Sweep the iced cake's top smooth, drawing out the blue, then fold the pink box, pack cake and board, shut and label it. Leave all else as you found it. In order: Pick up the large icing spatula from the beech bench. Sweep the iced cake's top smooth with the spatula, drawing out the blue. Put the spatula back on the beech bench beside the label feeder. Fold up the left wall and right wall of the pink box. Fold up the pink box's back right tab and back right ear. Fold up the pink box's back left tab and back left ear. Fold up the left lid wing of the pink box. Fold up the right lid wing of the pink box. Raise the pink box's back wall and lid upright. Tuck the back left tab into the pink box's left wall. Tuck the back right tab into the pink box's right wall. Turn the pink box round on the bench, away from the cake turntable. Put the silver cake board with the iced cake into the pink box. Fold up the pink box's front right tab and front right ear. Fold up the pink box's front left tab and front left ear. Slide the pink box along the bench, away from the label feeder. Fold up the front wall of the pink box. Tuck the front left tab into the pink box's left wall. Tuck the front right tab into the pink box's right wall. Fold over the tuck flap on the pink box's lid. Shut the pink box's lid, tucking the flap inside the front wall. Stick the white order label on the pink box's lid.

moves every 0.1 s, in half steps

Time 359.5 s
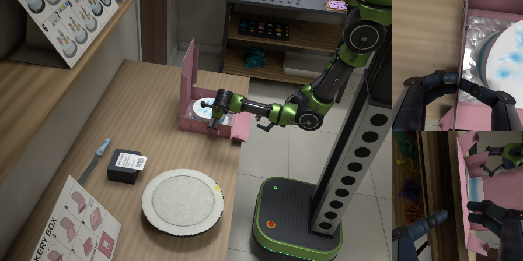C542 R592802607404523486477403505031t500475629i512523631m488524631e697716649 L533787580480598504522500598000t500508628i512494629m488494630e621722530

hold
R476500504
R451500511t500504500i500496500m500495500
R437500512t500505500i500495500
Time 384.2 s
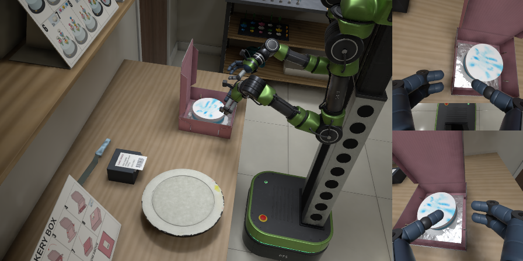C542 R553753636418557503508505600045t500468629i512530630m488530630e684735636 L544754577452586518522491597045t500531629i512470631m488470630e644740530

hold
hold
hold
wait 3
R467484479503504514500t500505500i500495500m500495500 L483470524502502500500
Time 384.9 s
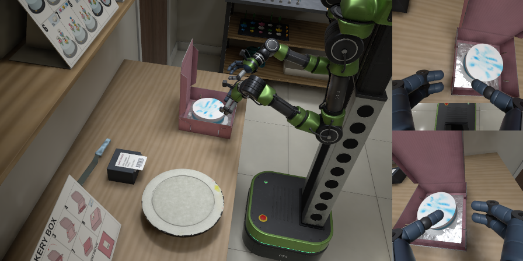C542 R553753636418557504508505600045t500468629i512530630m488530630e684735636 L544754577453586518522491597045t500531629i512470631m488470630e644740530

R431470458506508525500 L464442549
R403458441510510535500i500495500m500495500 L448418569503504497500
R392456438510510537500t500505500i500495500m500495500 L443412576503506497500
R391454434511510539500t500505500i500495500m500495500 L441410576505506497500
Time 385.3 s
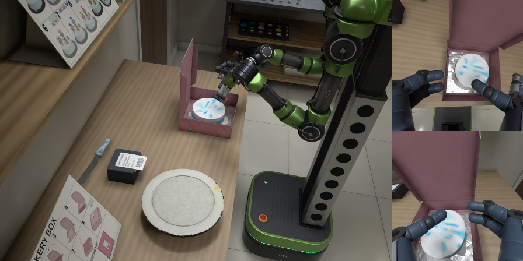C542 R537747627409541511513502599033t500474629i512524630m488524630e677738643 L535742588454586521524489597045t500531629i512470631m488470630e628741534

R391452434509510541500i500495500m500495500 L443408576505506497500
R392450438509510541500t500505500i500495500m500495500 L445408576505506497500
R388450447509510541500t500505500i500495500m500495500 L445406576505506497500
R384454466508508535500i500495500m500495500 L445408576
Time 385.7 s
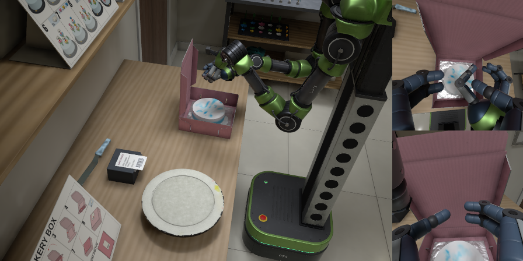C542 R518739618403518519519500598021t500480629i512518630m488519630e661741644 L525726601457587525527486595045t500531629i512470631m488470630e607738543

R384458486506506527500t500504500i500495500m500495500 L443408576506504499500
R418470500503504516500t500504500i500495500m500495500 L443408576506506499500
R456482504t500504500i500495500m500495500 L443408576506506499500
Rt500504500i500495500m500495500 L438414573504506499500
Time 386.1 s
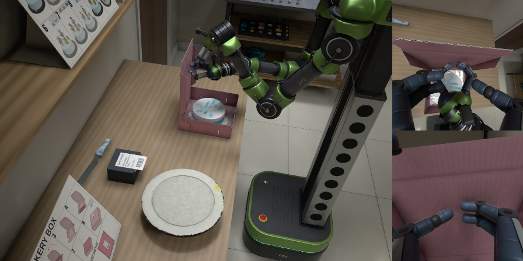C542 R505734617403509521521500598011t500485629i512513630m488513630e647741641 L515712614459586528529483594045t500531629i512470631m488470630e589729554

Rt500504500i500495500m500495500 L431424568504504499500
Rt500504500i500495500m500495500 L410448557
Rt500504500i500495500m500495500 L397476543502502500500
Rt500504500i500495500m500495500 L408522526
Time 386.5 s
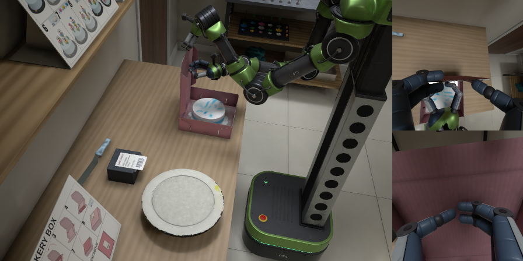C542 R505734617403509521521500598001t500489629i512507631m488508631e647741641 L500704624460587530531482593045t500531629i512470631m488470630e575718562

R500498498t500504500i500496500m500496500 L436556514
R490492500t500504500 L480558502
R480486504t500501500 L517538494
R482486504t500505497i500496498m500496498 L535514490
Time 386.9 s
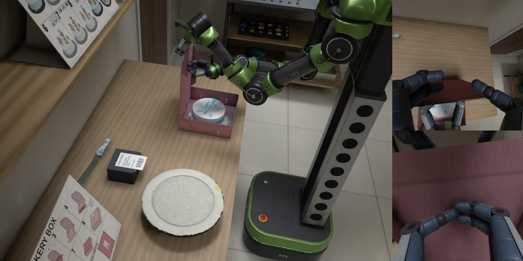C542 R503733618403509521521500598000t500493629i512504631m488505631e645741640 L496712624460586530531482593045t500531629i512470631m488470630e575718561

Rt500509493i500492495m500492495 L539504489501500504500
R496496501t500512491i500490494m500490494 L537502492501500504500
L539506491501498506500
Rt500509494 L537514492501498506500
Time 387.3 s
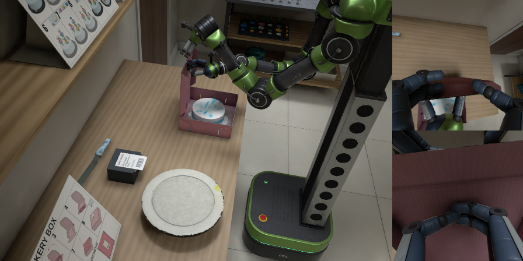C542 R502733618403509521521500598000t500497626i512501627m488501628e644740640 L502713623458585531531482593045t500531629i512470631m488469631e579722559

L535520492
Rm500493496 L531524493501498504500
L525530494501500504500
L520532496
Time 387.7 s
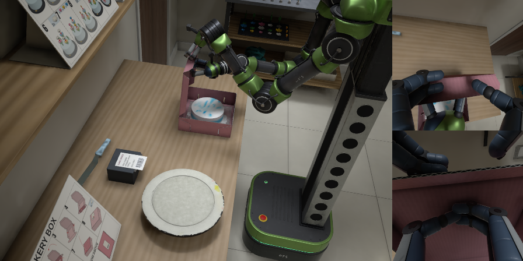C542 R503733618403509521521500598000t500497626i512500627m488501628e644740640 L506716622455584531532483593045t500531629i512470631m488470630e584726558

L514532497502500502500m500500501
L508526498502498502500
R502500502t500508495 L504516499502498500500m500498502
R532512514498500492500t500500499i500502500m500502499 L502490500499498494500
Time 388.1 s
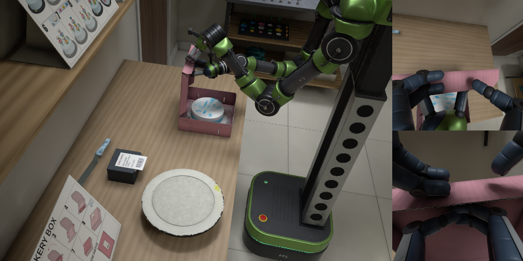C542 R502733618403509521521500598000t500497626i512501628m488501629e644740640 L507719622454583531532483593044t500531629i512470631m488471629e588728556

R564524531497500486500t500488502i500516503m500516502 L498460500497500488500
R581532552496500480500t500478503i500528502m500528502 L492440502497500484500m500497502
R579534569495500479500t500474503m500525502 L484432503496500482500m500497502
R564532584495500479500i500518501m500518501 L473434506496500480500m500498501
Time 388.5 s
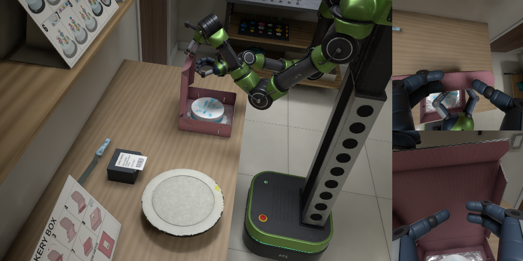C542 R514738627404520520521500598033t500475629i512525630m488525631e655741642 L505710622462588529530482594045t500531629i512470631m488469632e580723559

R550530596495500479500t500490501m500508500 L463442508496500480500m500500499
R541528602495500479500i500504500 L468462505m500501499
R538528606497502478500 L482480502
R538526606497502478500
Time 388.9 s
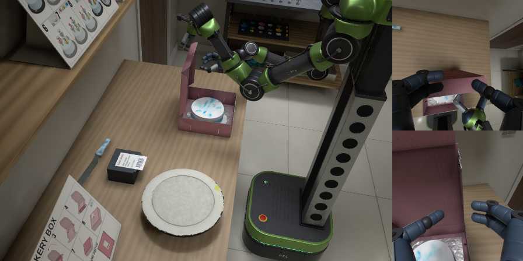C542 R521744644408533520521500598044t500469630i512530631m488530631e661741641 L500704623469591528529481594045t500531629i512470631m488469631e571714563

R536524601495502479500
R528516570497502484500
R514508538
hold
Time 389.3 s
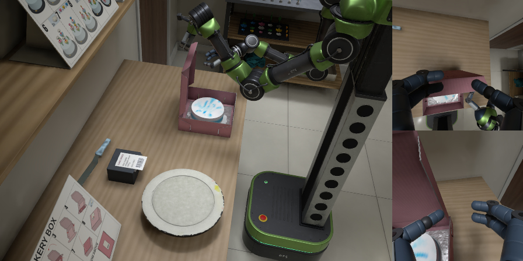C542 R525747656411540519521500598044t500469630i512531631m488530631e660741640 L500704623468591528529481594045t500531629i512470631m488469631e571714563

hold
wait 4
L503498497
hold
hold
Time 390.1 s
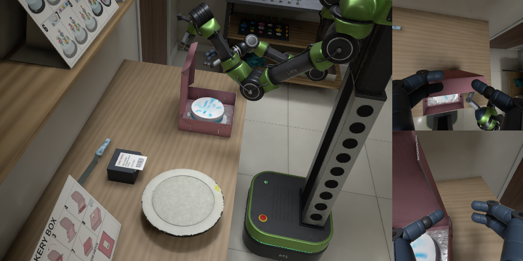C542 R525747656411541520522500598044t500469630i512531631m488530631e660741640 L500704623468591528529481594045t500531629i512470631m488469631e571714563

hold
R491500506491494488500 L486510501500498500500
R478500513482490475500 L470524503
R468498521476486464500 L460536503500496500500
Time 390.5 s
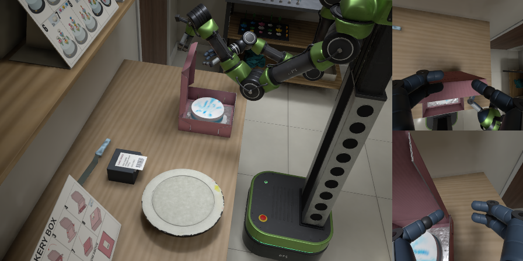C542 R523747657414549514518504598044t500469630i512531631m488530631e656741641 L498706623468591528528481594045t500531629i512470631m488469631e571714563

R466500522473484461500 L460544503500496500500
R466500522473484461500 L474550502502496500500
R468498523473484461500 L489556498500496500500
R468496521473484461500 L502560498500496500500
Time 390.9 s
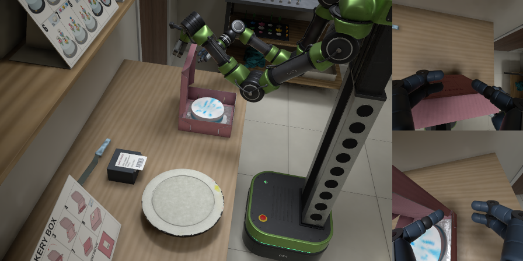C542 R516748660426568497511516598044t500469630i512531631m488530631e639740647 L493715624468591527526481595045t500531629i512470631m488469631e571715562

R468496521473484461500 L509558496500496500500
R466498524475484460500 L527546492
R466500522475484460500 L548532487500498498500
R464500522475484460500 L568518483499498496500
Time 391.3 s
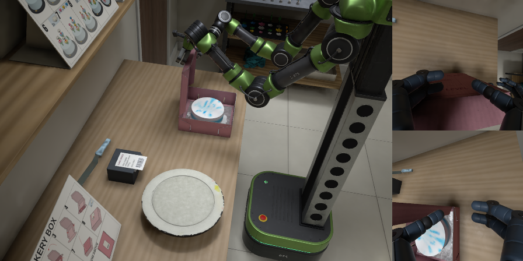C542 R511749664445581480508529595044t500469630i512531631m488530631e621734656 L498723623468591526524481595045t500531629i512470631m488469631e577720559

R466500522473484461500 L580510480498500492500
R466500522473484461500 L591512476498500490500
R466500522473484461500 L596518473500500490500
R464500522475486460500 L604530471499500488500
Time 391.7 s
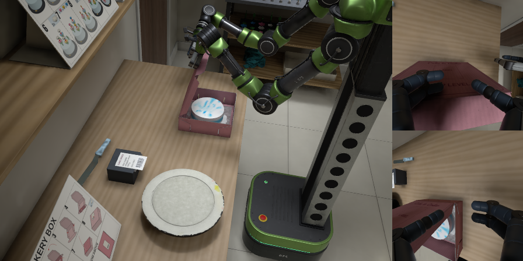C542 R505749667467586462507542590044t500469630i512531631m488530631e604724666 L512726619473593526523480595045t500531629i512470631m488470631e585727557

R467498519476486464500 L606540469497500488500
R478498513482490475500 L608552468497500488500
R487498499 L608564468497500486500
R482504463 L604576469497500486500
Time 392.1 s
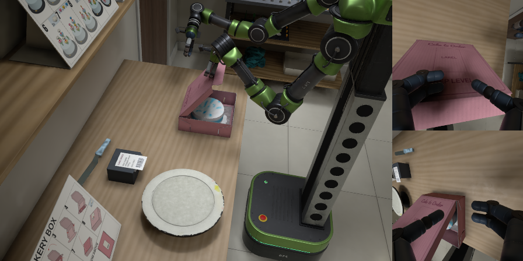C542 R501750669481586452509550586044t500469630i512531631m488530631e592712672 L530735614479595524522480596045t500531629i512470631m488470631e599734551

R467510423 L598584470497500486500
R454518395502500500500 L586588471499500488500m500500499
R452522384 L572588474499500488500
R459528380 L557584479499500488500
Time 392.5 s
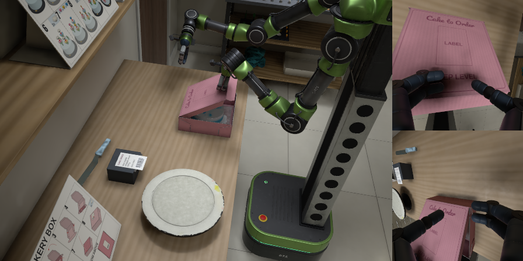C542 R494753653482586452509550586044t500469630i512531631m488530631e588710666 L544749610486596524520480596044t500531629i512470631m488470630e614739543

R467532378 L546576484498502490500m500499500
R477534378 L532554489496508499500
R484538379 L523530495495512505500m500499501
R490544379 L516514499494518511500
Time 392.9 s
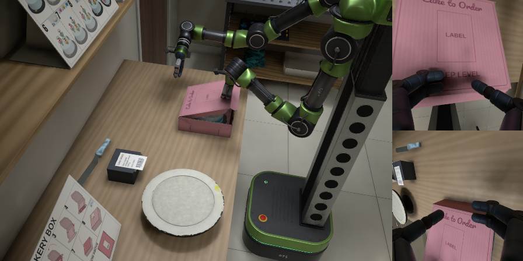C542 R490759632482586453509549586044t500469630i512531631m488530631e586711657 L549758609488597522524482595045t500531629i512470631m488470630e621740539

R494554387 L512510499493520514500m500499501
R501572403 L512510499491526516500
R508586425 L516512499487532517500
R510568453 L518514498483536518500
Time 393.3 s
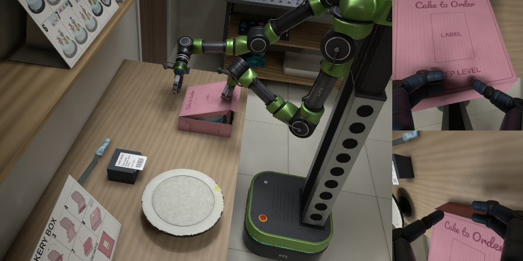C542 R489772617482586453509549586044t500469630i512531631m488530631e585712650 L551760608482597519540490591045t500531629i512470631m488469631e622740539

L518514498482538520500
L518516498482538520500
L518516498482538522500
L516514497482538522500
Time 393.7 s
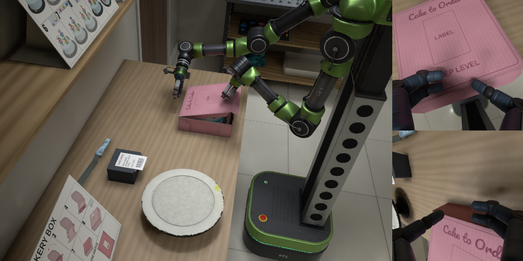C542 R490774615482586453509550586044t500469630i512531631m488530631e585712649 L554763608473595513560506580045t500531629i512470631m488469631e623741539

L513510495480538523500
L511508495480536523500
L511506495479536525500
L511508495479536525500
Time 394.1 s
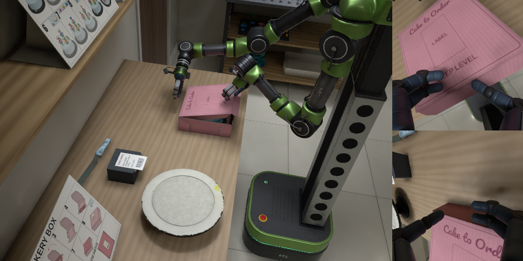C542 R490774615481586453509550586044t500469630i512531631m488530631e585712649 L555764607462592509573523564045t500532629i512470631m488469631e624741539

L509506494480534523500
L507506494485524518500t500500501
hold
hold
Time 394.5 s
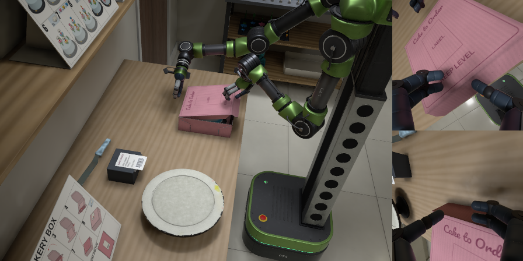C542 R490774615481586453509550586044t500469630i512531631m488530631e585712649 L556765606455589508578535552045t500532630i512470631m488469631e626741538

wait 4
L500498500t500500499
hold
L500500500
hold
Lt500499500
hold
hold
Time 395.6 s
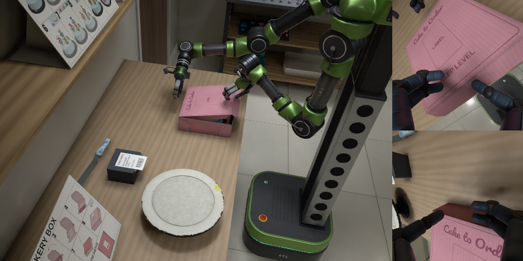C542 R490774615481586453509550586044t500469630i512531631m488530631e585712649 L556765606455589508578535552045t500532629i512470631m488469631e626741538

R510530500 L498486498500500502500
R518558498 L493474497501500506500
R524558497 L491464496502500508500
R522534497 L490466494502500508500
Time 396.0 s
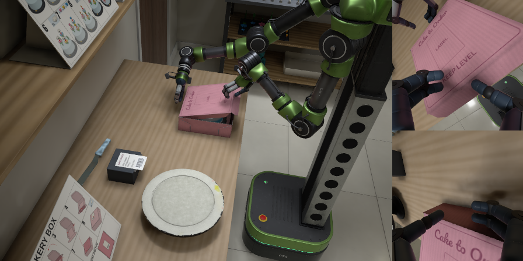C542 R492782615482586453509550586044t500469630i512531631m488530631e584711649 L554761606453588508577537552045t500531629i512470631m488469631e625741538

L501482494501500506500
R510502498 L511500495t500500501
L520514496
L521520495
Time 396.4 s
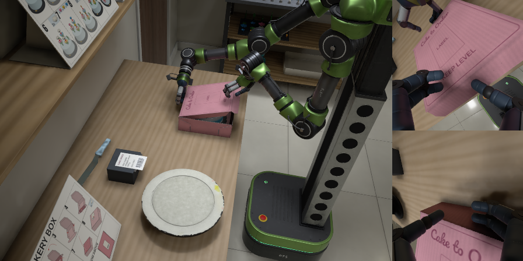C542 R493783615481586453509549586044t500469630i512531631m488530631e586713648 L556761605451587509576538552045t500531630i512470631m488469631e627741537

Lt500501500
L510510498500500502500
L504510501501500506500
L502518500503500512500
